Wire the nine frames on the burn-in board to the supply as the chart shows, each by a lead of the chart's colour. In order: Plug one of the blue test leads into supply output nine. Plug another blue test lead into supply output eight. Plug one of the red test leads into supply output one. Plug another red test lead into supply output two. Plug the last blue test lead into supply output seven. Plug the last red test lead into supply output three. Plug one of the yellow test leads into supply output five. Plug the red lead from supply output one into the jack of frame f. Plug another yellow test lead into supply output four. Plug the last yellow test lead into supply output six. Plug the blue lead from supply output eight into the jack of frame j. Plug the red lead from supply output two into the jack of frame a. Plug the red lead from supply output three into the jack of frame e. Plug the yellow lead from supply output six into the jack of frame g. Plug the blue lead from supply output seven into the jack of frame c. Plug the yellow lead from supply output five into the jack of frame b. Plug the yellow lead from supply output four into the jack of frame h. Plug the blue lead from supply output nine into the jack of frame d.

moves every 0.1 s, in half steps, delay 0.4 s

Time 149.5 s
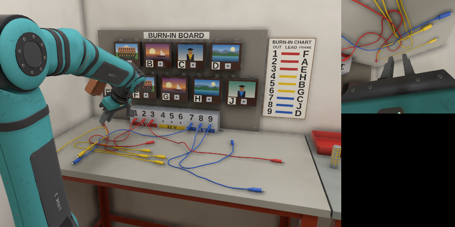C518 R434594513450579535441499419024

R494504497493568496500
R499504499493568496500
R501504501494568497500
R506504503494570497500
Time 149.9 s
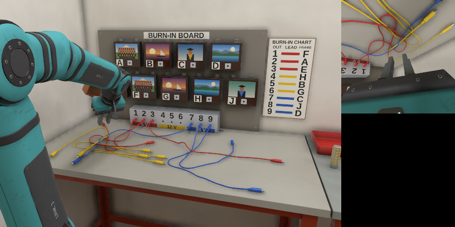C518 R433595512469582547416499446024

R508504503496570499500
R508506500497570500500
R511506497497570500500
R510504496500570500500
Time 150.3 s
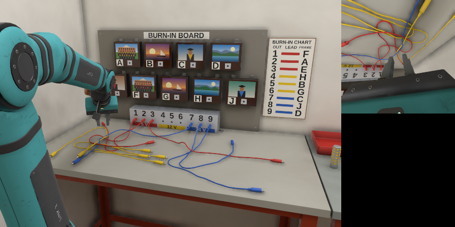C518 R433597513489585551402499480024

R513500496501570499500
R511498497504570499500
R511498500506570497500
R510500502507570496500
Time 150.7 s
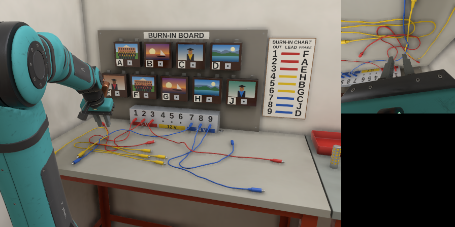C518 R435598513509586550402500518024

R508502500507570493500
R507506499509570492500
R506506497509570489500
R506508497509568489500
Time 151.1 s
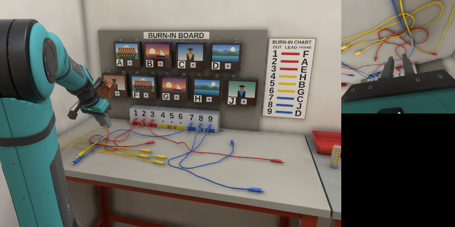C518 R436598513527585544415499553024

R503508497507568487500
R501510496506568486500
R501508496504568487500
R501510496503568486500
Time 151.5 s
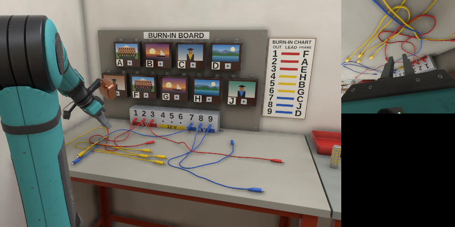C518 R438599513546582534441500581024

R501510493502568487500
R500510494500570486500
R499510493499570487500
R500508494499568490500
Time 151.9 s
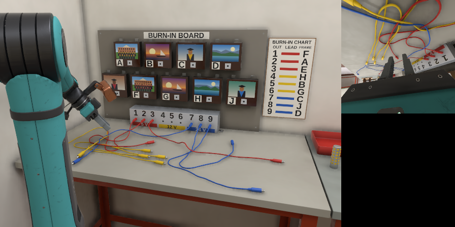C518 R438601512561578517474499597024

R500510494497564491500
R500510494497556494500
R500510494497546497500
R500510494499534499500
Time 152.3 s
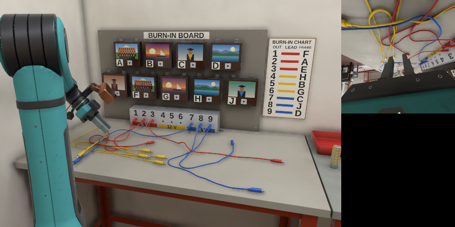C518 R438603512568573492512499599024

R500508497499522499500
R500508497
R501506499500506500500
hold
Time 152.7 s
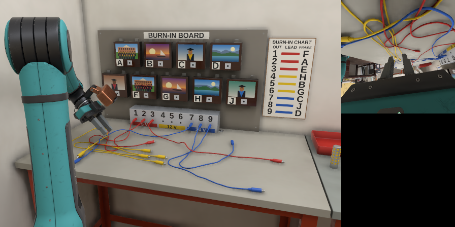C518 R438605511564571472541500591024

hold
R500498497
hold
hold
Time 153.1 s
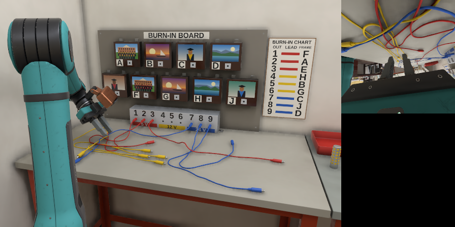C518 R438606511562571467547500588024

hold
R501482499
R500468497500496500500
R497456497500480500500
R492454497500460500500
R489460497500444503500
R486466497501436504500
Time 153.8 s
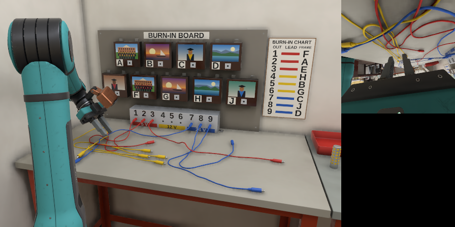C518 R438606511562571466548500588024

R489474497501434504500
R487478498501432504500
R489480497500432506500
R487482496500432506500
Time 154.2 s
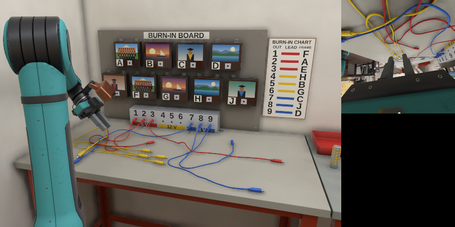C518 R437600511567571477533500594024

R487482493499432507500
R487482493499432507500
R486482491499432507500
R486482491500432508500
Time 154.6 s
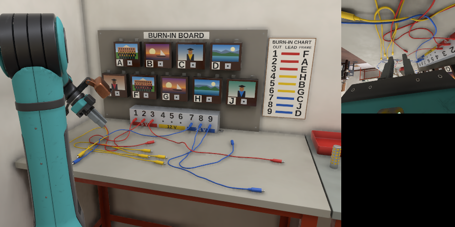C518 R435596511569573502497501600024

R485482490497432508500
R485482490497432508500
R485482490496432507500
R485484490496432507500
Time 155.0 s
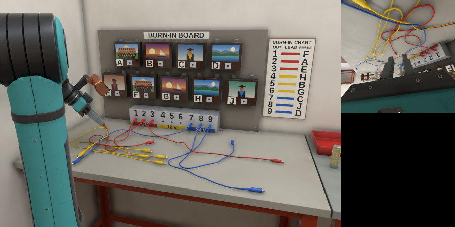C518 R433594511561575525461501592024

R485484487494432506500
R485484487494432506500
R483484486496432504500
R483484486496432504500
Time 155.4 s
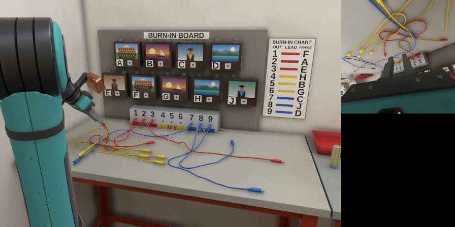C518 R430592509545578543430501572024

R483484486496432501500
R483484486496432501500
R482486484496432501500
R480486483496432501500
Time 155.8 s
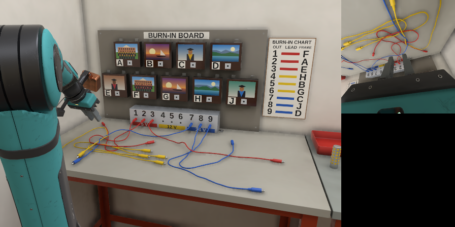C518 R428590508525581553409501541024

R480488483497432500500
R480490483500432500500
R479492481500430500500
R480492480500430500500
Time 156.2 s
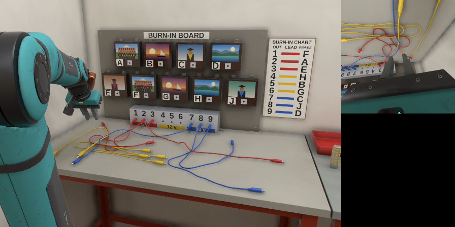C518 R425588506504583556400500506024

R479494479500430500500
R482498479501432501500
R482502479500432503500
R483504477501432504500
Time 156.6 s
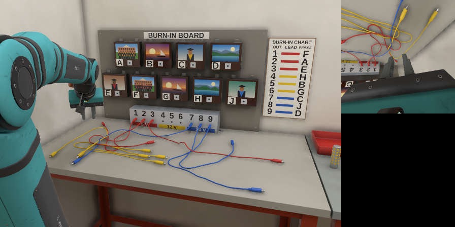C518 R422587503483583553405500470024

R483506477501430504500
R485508479503430503500
R486512480501430504500
R489514483501432504500
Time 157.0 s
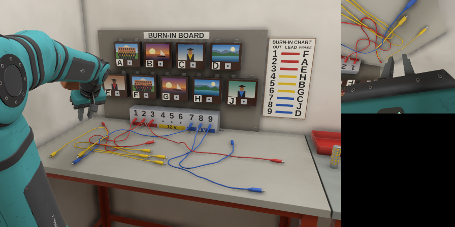C518 R419586500465583543422500437024

R490516484500432506500
R492518486500432506500
R493518484500432506500
R494518486500432506500
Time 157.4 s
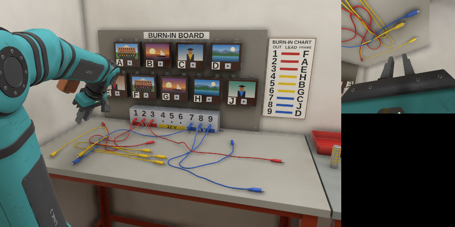C518 R417588497450582528451500413024

R496520487500432506500
R496520487499432507500
R497520489497432506500
R499520490497432506500
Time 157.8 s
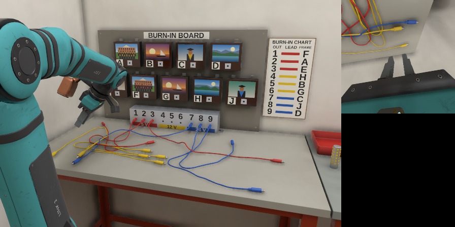C518 R415591495441581508486500401024

R499520490497432506500
R500520492497436503500
R500514494497452503500
hold
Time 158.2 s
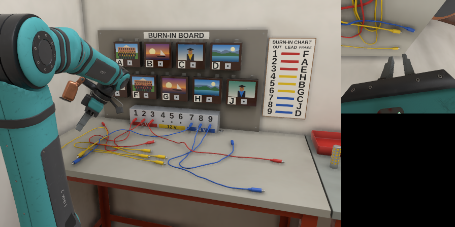C518 R415594493440579486523500403024

hold
hold
hold
R500504497500480500500
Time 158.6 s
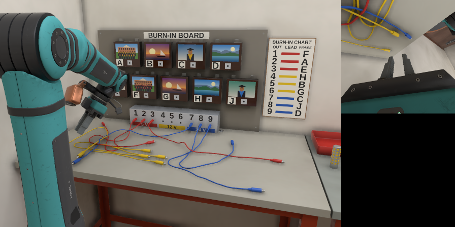C518 R415598492447577465555500417024

R500512494500460500500
R500520494499442501500
R501524493499438501500
R503526494499444501500
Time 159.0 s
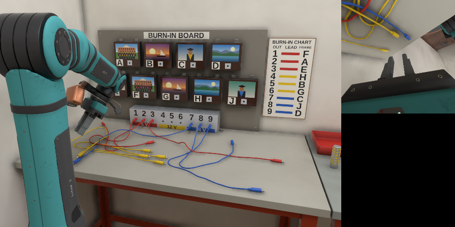C518 R415598492448577462559500419024

R503526494500454500500
R501526496500470500500
R501524496500482500500
R501518496
